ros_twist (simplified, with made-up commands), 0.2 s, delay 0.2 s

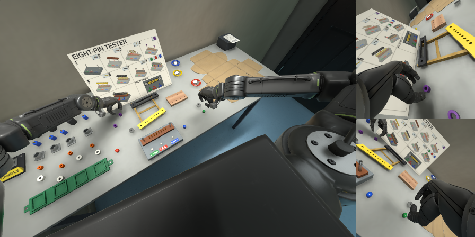R 412 -296 937, 0 0 -100, 98 19 0, 5, tips 15 27 90, 15 53 92, 5 37 62, -8 34 56, -18 33 50. L 613 117 850, 0 0 -100, -65 76 0, 30, tips 13 -18 105, 20 -60 106, 5 -60 105, -8 -34 55, -18 -33 50. Base. Camera 115 -28 1433, 47 -21 -86, -40 -92 0

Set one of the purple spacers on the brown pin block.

right_twist: {linear: {x: 0.000, y: 0.000, z: 0.000}, angular: {x: 0.00, y: 0.00, z: 0.00}}
right_gripper: {position: 0.005}
right_thumb: {thumb_x: 0.000, thumb_y: 0.000, thumb_z: 0.000}
right_index: {index_x: 0.000, index_y: 0.000, index_z: 0.000}
right_middle: {middle_x: 0.000, middle_y: 0.000, middle_z: 0.000}
right_ring: {ring_x: 0.000, ring_y: 0.000, ring_z: 0.000}
right_little: {little_x: 0.000, little_y: 0.000, little_z: 0.000}
left_twist: {linear: {x: 0.000, y: -0.004, z: -0.050}, angular: {x: 0.00, y: 0.00, z: 0.00}}
left_gripper: {position: 0.030}
left_thumb: {thumb_x: 0.000, thumb_y: 0.000, thumb_z: 0.000}
left_index: {index_x: 0.000, index_y: 0.000, index_z: 0.000}
left_middle: {middle_x: 0.000, middle_y: 0.000, middle_z: 0.000}
left_ring: {ring_x: 0.000, ring_y: 0.000, ring_z: 0.000}
left_little: {little_x: 0.000, little_y: 0.000, little_z: 0.000}
cmd_vel: {linear: {x: 0.000, y: 0.000}, angular: {z: 0.00}}
